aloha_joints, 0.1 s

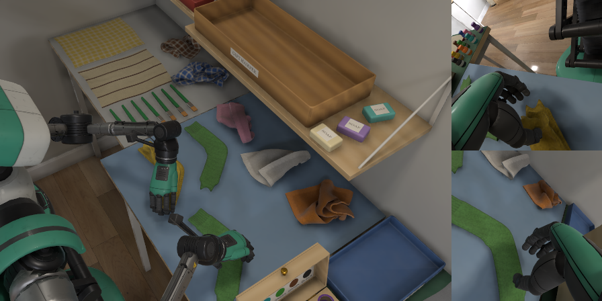R joints 68 96 -61 130 67 -52 37, 463 -326 83, 0 0 -100, 99 11 0, 42, tips 15 18 124, 21 75 125, 4 76 125, -13 76 122, -27 78 109. L joints 66 14 -55 91 83 -100 -66, 427 -40 41, 6 7 -100, 69 72 9, 59, tips 15 -10 124, 21 -84 125, 4 -84 125, -12 -84 122, -28 -87 110. Torso joints 171. Base. Camera 144 -751 1092, 39 54 -75, 82 -58 1
[1.156, 0.240, -0.956, 1.592, 1.457, -1.753, -1.159, 0.62, 0.015, -0.010, 0.124, 0.021, -0.084, 0.125, 0.004, -0.084, 0.125, -0.012, -0.084, 0.122, -0.028, -0.087, 0.110, 1.184, 1.677, -1.064, 2.272, 1.175, -0.909, 0.649, 0.44, 0.015, 0.018, 0.124, 0.021, 0.075, 0.125, 0.004, 0.076, 0.125, -0.013, 0.076, 0.122, -0.027, 0.078, 0.109, 0.171, 0.000, 0.000, 0.000]

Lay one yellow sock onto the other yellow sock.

[1.151, 0.242, -0.959, 1.587, 1.452, -1.748, -1.168, 0.62, 0.015, -0.010, 0.124, 0.021, -0.084, 0.125, 0.004, -0.084, 0.125, -0.012, -0.085, 0.122, -0.027, -0.087, 0.110, 1.184, 1.677, -1.064, 2.272, 1.175, -0.910, 0.649, 0.44, 0.015, 0.018, 0.124, 0.021, 0.076, 0.125, 0.004, 0.075, 0.125, -0.013, 0.076, 0.122, -0.028, 0.078, 0.109, 0.171, 0.000, 0.000, 0.000]
